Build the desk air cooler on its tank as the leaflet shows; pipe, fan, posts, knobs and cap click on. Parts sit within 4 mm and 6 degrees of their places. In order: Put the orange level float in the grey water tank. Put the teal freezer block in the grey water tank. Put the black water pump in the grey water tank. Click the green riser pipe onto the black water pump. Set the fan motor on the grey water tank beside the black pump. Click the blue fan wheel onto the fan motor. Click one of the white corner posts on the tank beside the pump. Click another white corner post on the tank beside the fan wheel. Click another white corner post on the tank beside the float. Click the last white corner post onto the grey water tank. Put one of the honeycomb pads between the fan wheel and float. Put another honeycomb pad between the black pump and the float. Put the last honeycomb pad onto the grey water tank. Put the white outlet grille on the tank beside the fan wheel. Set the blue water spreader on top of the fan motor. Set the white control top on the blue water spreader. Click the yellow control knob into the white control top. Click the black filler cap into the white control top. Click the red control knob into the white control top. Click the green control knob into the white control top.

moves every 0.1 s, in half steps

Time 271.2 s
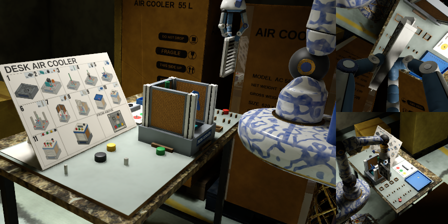C519 R557522528504600498414505551009t500479646i508506643m495506644e615451475

R428488382495500496500
R428492382495500496500i497492497m505485493
R429496385495498496500
R432500388494498498500
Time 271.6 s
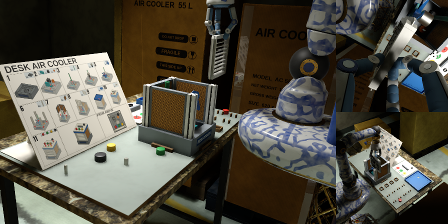C519 R541519503508600496414509550010t500479647i508505643m494505644e612450475

R439504399494500498500
R450510416t500518491i498492497m504485493
R467522445
R484528473
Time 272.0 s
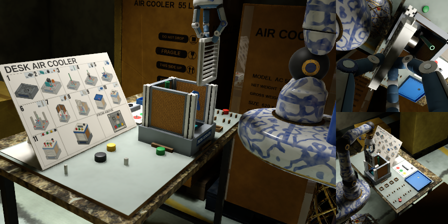C519 R531522485510599494414511550010t500479647i508505643m494505644e606450476

R495520490i499492497
hold
hold
Ri500492498m503486494
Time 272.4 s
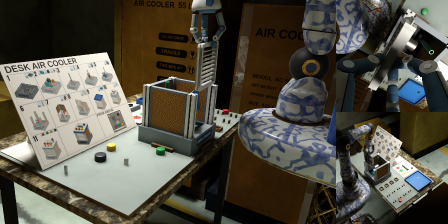C519 R530525484509599494414511550010t500479647i509505643m495505644e605451476

R499500502
R499502502499504504500
R501504503497506508500
R501506503
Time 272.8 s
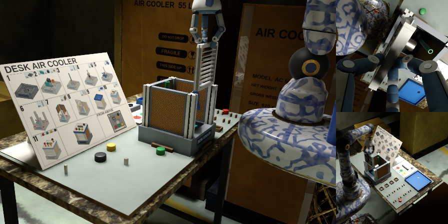C519 R530525484506600492415509552010t500479647i509505643m495505644e606450476

R501510503499502502500
R500512500
R500510500
R500510500
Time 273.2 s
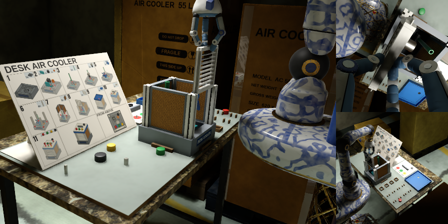C519 R530528484505600492416509553010t500479647i509505643m495505644e607450476

R500510500
R500508500
R500504500t500519490i501491498m503486495
hold
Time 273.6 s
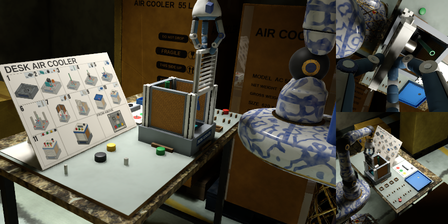C519 R530529484505600492416509553010t500479647i509505643m495505644e606450476

hold
R502524501
R502550501
R500568500
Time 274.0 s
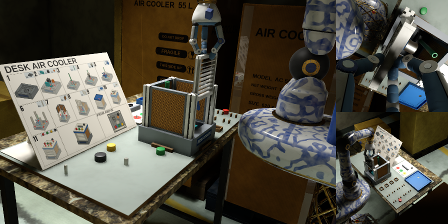C519 R530535484505600492416509553010t500479646i509505643m495505644e605451476

R500576500
R501580498
R503578499497502501500
R502568501
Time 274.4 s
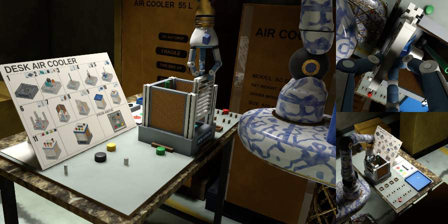C519 R530552484505599491416509554010t500479646i509505643m495505644e599451478

R502556501
R503538499
R501522498
hold
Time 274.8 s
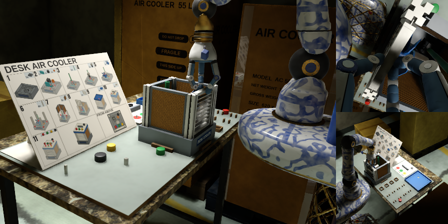C519 R530562484505599491416509554010t500479646i509505643m495505644e594452480

R502502501
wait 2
R500498500t500515493i499496499m504494496
Rt500505498i500498500m501496499
R500498500t500499500i501500500m499500500
Rt500498500
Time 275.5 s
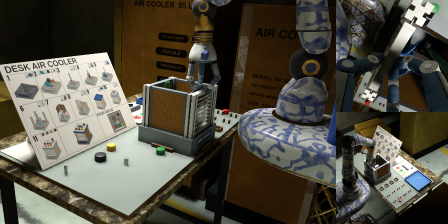C519 R530562484505599491416509554012t500477647i509506643m495506644e594452480

Rt500499500i502500500m498500500
Rt500498500i503501500m497500500
Rt500495500i508504501m492503501
R500494500t500493499i513507502m481508501
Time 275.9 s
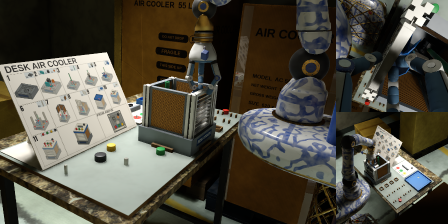C519 R531562484505599491416509554022t500473647i515508644m489508645e594452480

R502476501t500496500i511506503m479509502
R501454503t500499500m489505501
R498432518t500502500m497501501
R489424541502496501500t500502500
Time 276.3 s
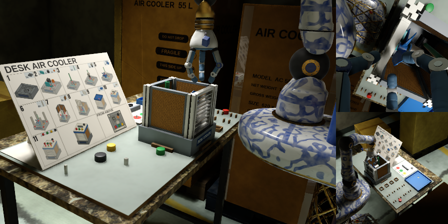C519 R530550487505600491416509553040t500471646i523513646m475514646e599451478

R482450579502488501500i501501500
R474484612501480503500
R471514626501474503500
R472532624502472505500
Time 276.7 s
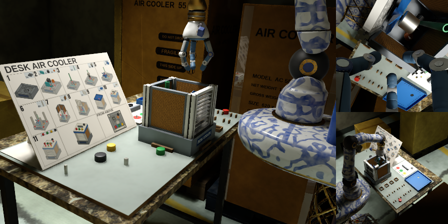C519 R525548511504600493408506540040t500472646i524514646m476514647e593452483

R474540625502472505500
R474544625503472503500
R472544624505472504500
R472546624504472506500e441540562
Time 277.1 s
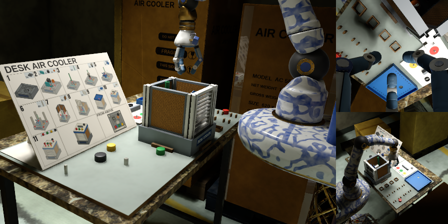C519 R519557538502600495402503519040t500472646i524514646m476514647e579458496

R472546622504472506500
R472544624504472506500
R474544625505472504500
R472546624505472504500
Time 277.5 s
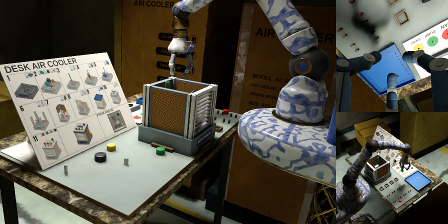C519 R513567564501600497400501499040t500472646i524514646m476514647e568470512

R471550619504474506500
R472556618504474506500
R475568610505474504500
R477580598505478504500
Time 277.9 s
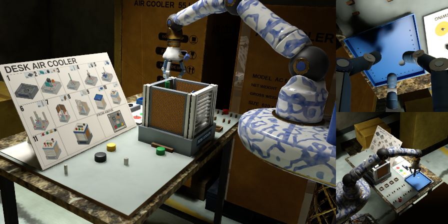C519 R508580589499600498402499480040t500472646i524514646m476514647e561490529

R483586570505486504500
R490586545
R494570521
R497550508
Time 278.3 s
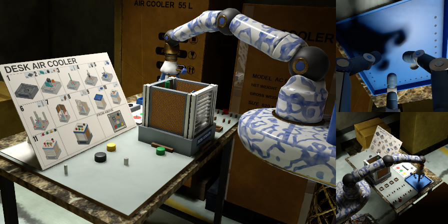C519 R506596597498600499403498475040t500472646i524514646m476514647e558509537

R499526502
hold
hold
R500500500
Rt500499500
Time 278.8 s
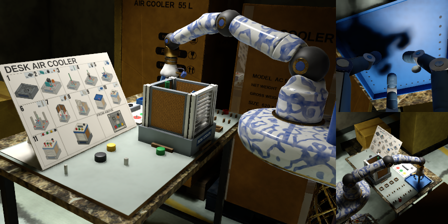C519 R506599597497600500403498476040t500472646i524514646m476514647e557510538

Rt500487503i511506503m489506503
Rt500459502i535520502m465520502
Rt500436490i557533491m444533491
Rt500440480i558533479m443533479
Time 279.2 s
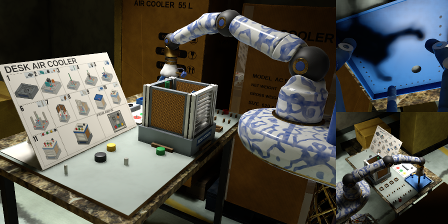C519 R506599597497600500403498476142t500419644i568539646m432539647e557510538

Rt500460479i539522479m461522479
Rm481511486
Rt500492493
Rt500494494
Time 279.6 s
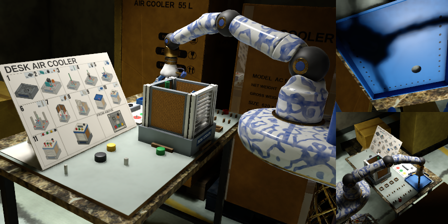C519 R506599597497600500403497476142t500392629i595554629m405555629e557510538

hold
R500500500500498500500t500502501i497499502m503499502
R498502499t500508507i491496506m508495506
R498506499t500512509i488494508m511493508
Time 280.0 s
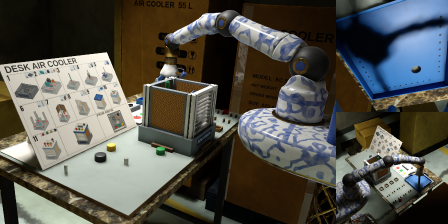C519 R506599597497600500403497475142t500396632i589552633m410552633e557510538

R498510499t500512509i489494508m511494508
R500512500t500504502i497498502m503498502
R500516500t500515507i481489509m519489509
R499516497t500502502i498498502m503498502
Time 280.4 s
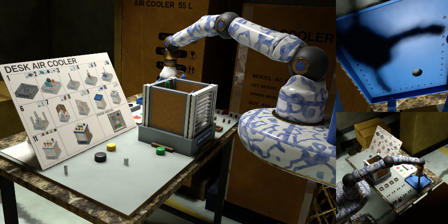C519 R506602597497600500403498475142t500410640i575544642m424544641e557512538

R498516499500498500500
R500514500t500500502i503501501m498501501
R500512500t500499500i502502499m497502499
R500508500i501501499
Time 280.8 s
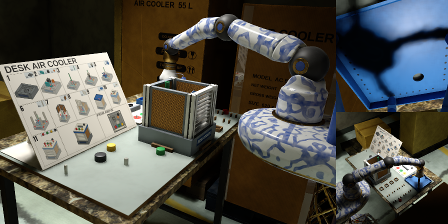C519 R506605597498600500403498474142t500408641i579546641m420546641e557514538

R500506500
R500506500
R500506500
hold
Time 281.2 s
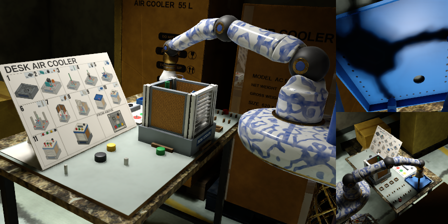C519 R506606597498600500403498474142t500406640i580546640m419547640e556515539

hold
hold
R502504501499502502500t500495496i505503496m496502496
R502508501t500488490i510506492m490506492
R502508501t500482484i514508489m486508489
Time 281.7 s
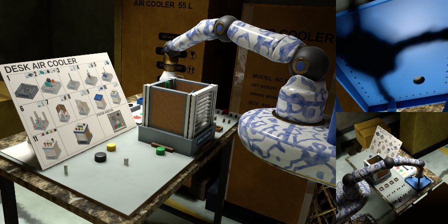C519 R506607597497600500403497475142t500398633i586550636m414549636e556515539

R500506500497500501500t500484485i513507490m487508490
Rt500490491i512507490m488507490
Rt500489491i514509488m486509488
R501502498500500500500t500488490i515510485m485510485
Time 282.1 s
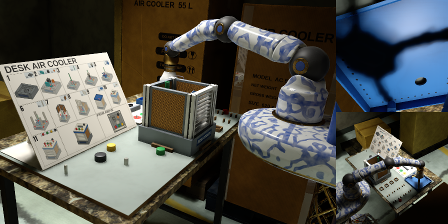C519 R506607597497600499403497475142t500398631i586549637m414549637e557516539

Rt500486490i517511483m483511483
Rt500485488i518512479m481512480
Rt500484487i520513477m479512478
R500500500t500483485i521514474m478514475
R500478500t500481484i523515472m477514473
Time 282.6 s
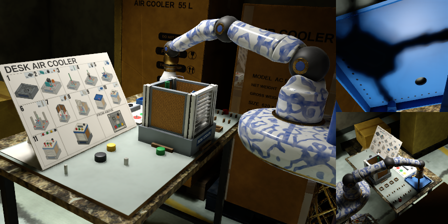C519 R506607597497600499403497475142t500398631i586549638m414549638e557515539

R500448500t500480483i524515469m476515470
R500416500t500479482i525516467m474516468
R500400500t500478480i527517464m473517465
R500392500t500477478i526516465m472517463
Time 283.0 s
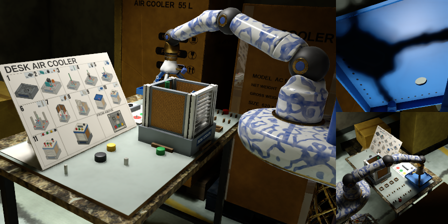C519 R506592597497600499403497475142t500398633i586549638m414550637e558507537

R500390500t500477476i525516465m471518460
R503388499t500476475i525516466m470518458
R505390491t500475475i525516467
R509404469t500474475i525515468
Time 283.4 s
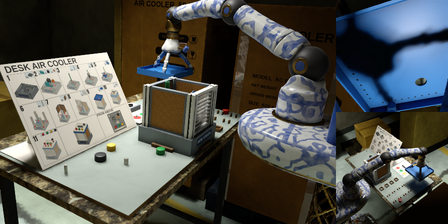C519 R506568597497600499403497475142t500398632i585550638m413549637e561498534

R512418445t500474474i525514468
R515442418t500474474i524514468
R516466399i524514469
R515480390t500474474i524513470m472520459
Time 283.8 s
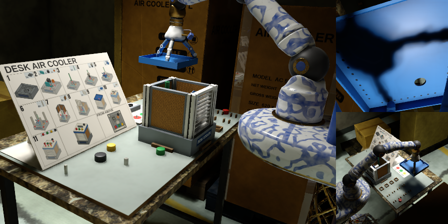C519 R509555580496600500403496475142t500398631i585550639m412548637e567478522

R515486390t500474473i523513470
R515488390i523512471
R513490388498500499500t500474473i522512471
R513492390t500473473i521512472
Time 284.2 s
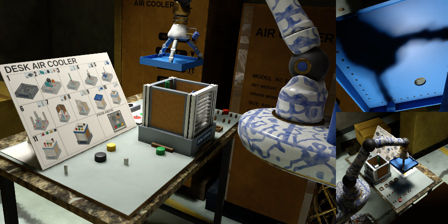C519 R512552556496600500403496475142t500397630i585549639m412548637e575464507

R512492392i520512473m472521459
R513492390t500473473i520511473
R513492390i520512473
R513492390498502499500i519513473m472522458
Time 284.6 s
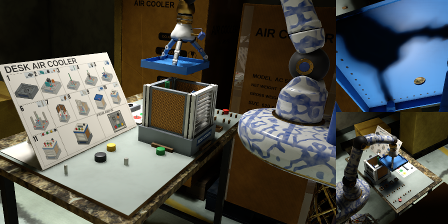C519 R514551535496600500403496475142t500396630i585548639m413547637e583457494

R513492390t500474473i519513473m472523458
R513494390i519513473
R512496392t500474472i519513473m472523457
R511500400i519513473
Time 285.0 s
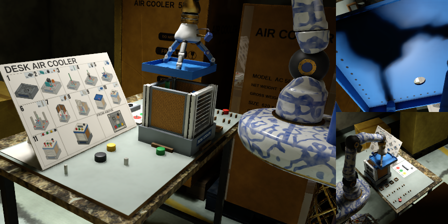C519 R517549508497600499403496476142t500396630i585548639m413548637e591453484

R509508412t500474472i519513473m472524457
R506520443i519513473
R503528474t500473472i518513473m472523456
R498518493i518513474m471523456
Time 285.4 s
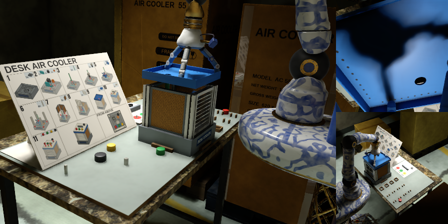C519 R519552495497600499403497476142t500397630i586548639m414549637e592452481

R499506497t500473472i518514473
Ri518514473m471523455
Rt500473472i518514473
Ri518514474m471523455
Rt500472472i518514473
Ri518513473m471523454
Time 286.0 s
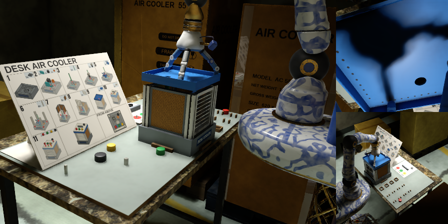C519 R519554494497600499403497476142t500397631i586549639m413549637e592453482

Ri518514473m471524454
Ri518514473
Rt500472471i518514474
Ri518513474
R502502501i518513473
R502506501t500471470i518513473m471524453
R502508501497498501500i518513474
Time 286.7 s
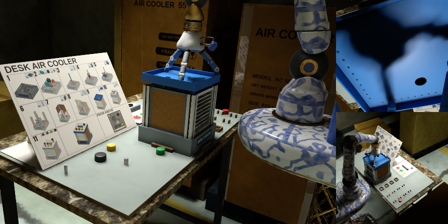C519 R519555494497600498403497476142t500398631i586549639m413549637e592453482

R500508500i518513474m471524453
R500506500t500471469i518513473
R501504498t500471469i518513473
R503502499i518513474m471524452
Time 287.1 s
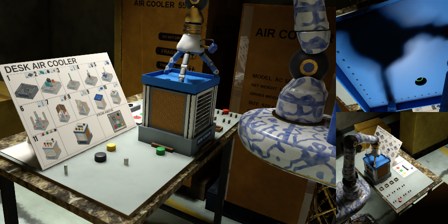C519 R519556494496600497403496475142t500398631i586549639m413549637e591453482

Rt500470469i518513474
Ri517513474m470524452
Rt500470468i517513474
Rt500470468i517513474
R500502500i517513474
R499504502503500499500t500470467i517513474
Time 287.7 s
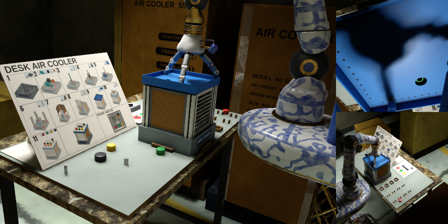C519 R519557494496600497403496475142t500398631i586549638m414550637e591453482

R499506502t500469467i517513474
R500508500i517513474m470523452
R501510498t500469467i518513474
R500510500t500469467i518513474
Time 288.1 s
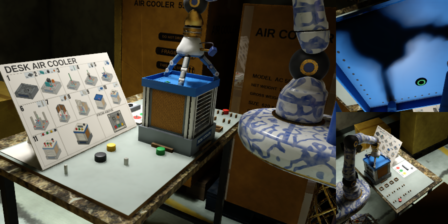C519 R519559494497600499403497475142t500399630i586550638m413550637e590453483

R500508500t500468467i518513474
Ri518513474
R500500500t500469466i517513474
Rt500469466i518513474
Rt500468466i518513474
Rt500468466i518513474
Rt500468466i518513474
Rt500468466i518513474
Rt500485491i510508486m484515479
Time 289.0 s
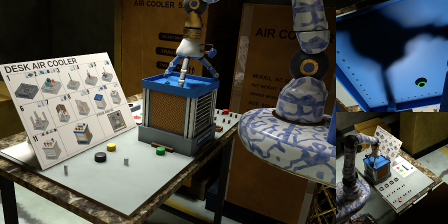C519 R519560494497600498403497475142t500398630i586550639m413550637e589453483

R502498501t500500505i502502494m497504495
R500496500t500506509i499499498m502500499
R500496500t500510508m502499499
R500496500t500515510i495497503m505496504
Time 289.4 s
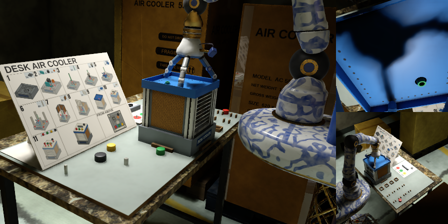C519 R519559494498600499403497475142t500402637i585549637m415550636e589453483

R500496500t500516510i491495507m509494507
R497498501t500514508i489494508m511493508
R498498499t500515506i489494507m512493507
R498494499t500514504i489493504m511494504
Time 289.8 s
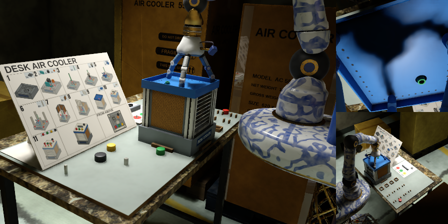C519 R519558494498600499403498475142t500411644i575543644m425543644e590453482

R498474499t500511503i490494502m510494502
R494454504i492495501m509495501
R481448523499504502500t500502500i491495500m510494500
R461456548500508500500t500504500i489494500m511494500
